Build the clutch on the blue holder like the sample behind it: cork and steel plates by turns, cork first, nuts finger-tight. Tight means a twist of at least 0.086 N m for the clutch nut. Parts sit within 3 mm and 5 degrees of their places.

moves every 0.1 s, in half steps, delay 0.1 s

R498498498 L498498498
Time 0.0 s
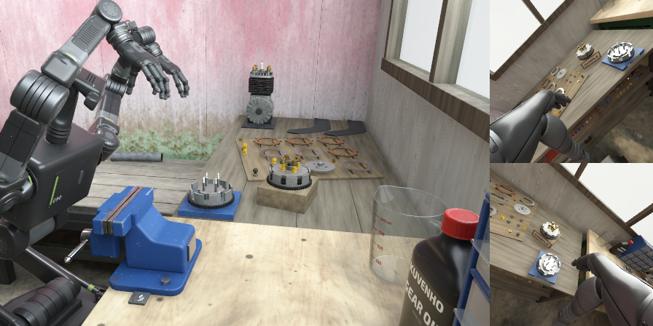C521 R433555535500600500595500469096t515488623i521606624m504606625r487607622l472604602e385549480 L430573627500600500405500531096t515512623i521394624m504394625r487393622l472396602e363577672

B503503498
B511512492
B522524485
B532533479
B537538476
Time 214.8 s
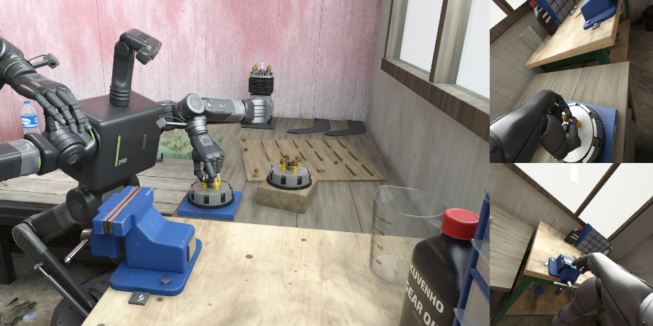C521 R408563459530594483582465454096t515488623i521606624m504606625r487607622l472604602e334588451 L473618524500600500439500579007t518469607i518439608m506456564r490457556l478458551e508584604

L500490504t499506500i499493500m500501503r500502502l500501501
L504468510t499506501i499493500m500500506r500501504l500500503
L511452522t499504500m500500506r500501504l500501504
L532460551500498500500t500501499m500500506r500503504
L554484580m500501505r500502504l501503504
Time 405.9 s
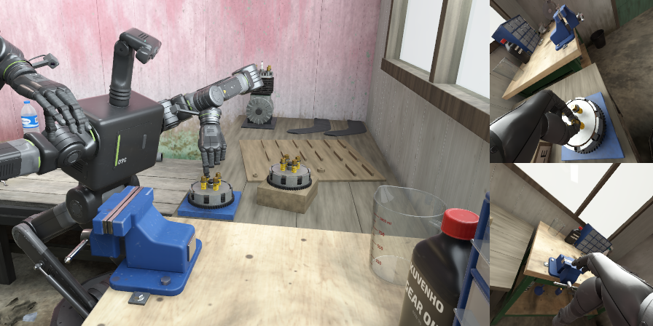C521 R408563459530594483582465454096t515488623i521606624m504606625r487607622l472604602e334588451 L474613533500600500488500599000t517463624i516442625m506455563r490457556l478459551e503560629

L500498500500526500500
L498498502498522500500
L498498502498518500500
L498498502500512500500t499464481i508535479
L498496502500510500500
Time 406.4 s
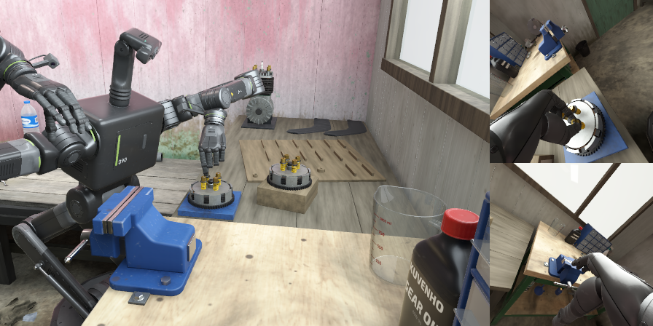C521 R408563459530594483582465454096t515488623i521606624m504606625r487607622l472604602e334588451 L474613532500600500507500600000t520463624i516442625m506455563r490457556l478459551e504564630

L496498500500510500500
L498498502500510500500
L498498502500510500500t497464481i508536479
L496498502500510500500
L498498502500500500500
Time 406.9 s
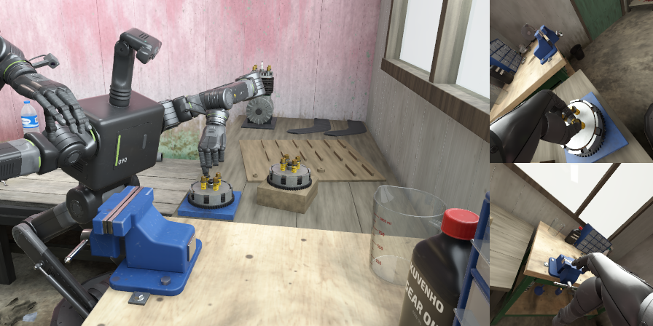C521 R408563459530594483582465454096t515488623i521606624m504606625r487607622l472604602e334588451 L474613532500600500514500599000t520463624i516442625m506455563r490457556l478459551e505565630

hold
Lt495464481
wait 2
L498496502t499469485i507533481
Lt497485495i503516494
Lt499500500i500499500
L498494502t500501500
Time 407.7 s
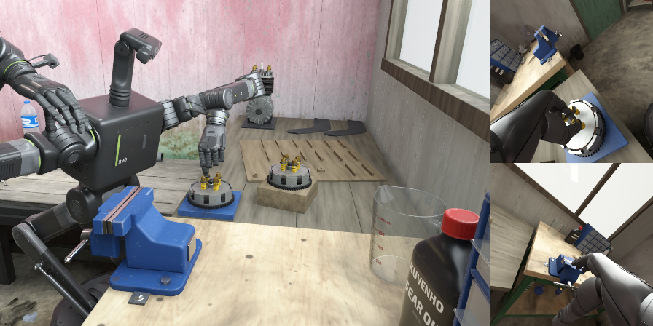C521 R408563459530594483582465454096t515488623i521606624m504606625r487607622l472604602e334588451 L474613532500600500513500599000t521464624i516442625m506455563r490457556l478459551e505565630

Lt500501500i500498500
L500492502500498500500t500501499i500499499
L500480500500490500500t499503499i499497499
L500468498500480500500
L498472492500456500500t499503500i500498500m500500502r500501501l500501501
